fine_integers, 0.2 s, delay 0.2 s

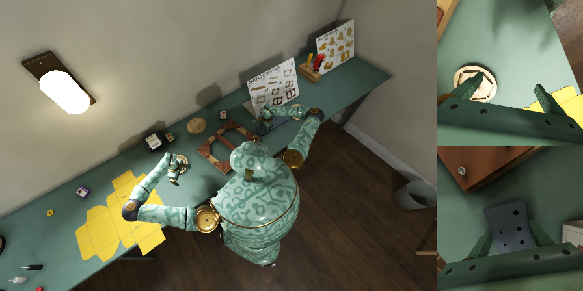R 474 -428 795, 0 0 -100, 100 -1 0, 72. L 450 253 898, -1 -1 -100, -68 73 0, 108. Base. Camera -109 214 1999, 47 -21 -86, -54 -84 -9
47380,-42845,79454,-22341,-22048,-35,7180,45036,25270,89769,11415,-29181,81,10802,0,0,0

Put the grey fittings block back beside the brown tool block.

47296,-42724,81591,-22150,-22240,-36,6153,45042,25274,89766,11415,-29182,81,10802,0,-5,-2
